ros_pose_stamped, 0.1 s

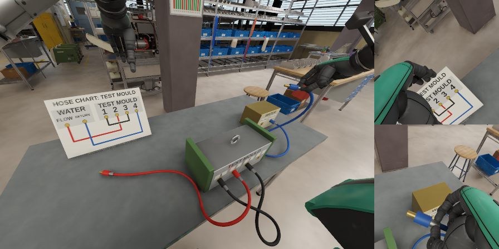R 396 -561 1148, 26 31 -91, 75 -66 -1, 1, tips 18 34 107, 18 56 109, 6 45 62, -10 43 55, -22 42 50. L 613 -20 1209, 0 0 -100, -100 0 0, 96, tips 15 12 123, 21 -106 124, 4 -106 125, -13 -107 122, -28 -104 102. Base. Camera 137 -31 1313, 73 -29 -62, -34 -94 4
right_pose: {position: {x: 0.3963, y: -0.5608, z: 1.1481}, orientation: {x: -0.892, y: -0.402, z: -0.188, w: 0.089}}
right_gripper: {position: 0.0013}
right_thumb: {thumb_x: 0.0175, thumb_y: 0.0345, thumb_z: 0.1068}
right_index: {index_x: 0.0185, index_y: 0.0561, index_z: 0.1093}
right_middle: {middle_x: 0.0064, middle_y: 0.0454, middle_z: 0.0620}
right_ring: {ring_x: -0.0099, ring_y: 0.0428, ring_z: 0.0554}
right_little: {little_x: -0.0223, little_y: 0.0420, little_z: 0.0503}
left_pose: {position: {x: 0.6126, y: -0.0201, z: 1.2093}, orientation: {x: 0.707, y: -0.707, z: 0.000, w: 0.000}}
left_gripper: {position: 0.0960}
left_thumb: {thumb_x: 0.0151, thumb_y: 0.0120, thumb_z: 0.1231}
left_index: {index_x: 0.0211, index_y: -0.1057, index_z: 0.1242}
left_middle: {middle_x: 0.0040, middle_y: -0.1062, middle_z: 0.1253}
left_ring: {ring_x: -0.0125, ring_y: -0.1069, ring_z: 0.1215}
left_little: {little_x: -0.0281, little_y: -0.1044, little_z: 0.1022}
base: {forward: 0.0000, left: 0.0000, turn_left: 0.000}

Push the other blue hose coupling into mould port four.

right_pose: {position: {x: 0.3804, y: -0.5858, z: 1.1626}, orientation: {x: -0.910, y: -0.360, z: -0.188, w: 0.076}}
right_gripper: {position: 0.0000}
right_thumb: {thumb_x: 0.0185, thumb_y: 0.0455, thumb_z: 0.1009}
right_index: {index_x: 0.0204, index_y: 0.0451, index_z: 0.1023}
right_middle: {middle_x: 0.0063, middle_y: 0.0454, middle_z: 0.0618}
right_ring: {ring_x: -0.0102, ring_y: 0.0428, ring_z: 0.0559}
right_little: {little_x: -0.0220, little_y: 0.0420, little_z: 0.0502}
left_pose: {position: {x: 0.6128, y: -0.0200, z: 1.2093}, orientation: {x: 0.707, y: -0.707, z: 0.000, w: 0.000}}
base: {forward: 0.0001, left: 0.0000, turn_left: 0.001}
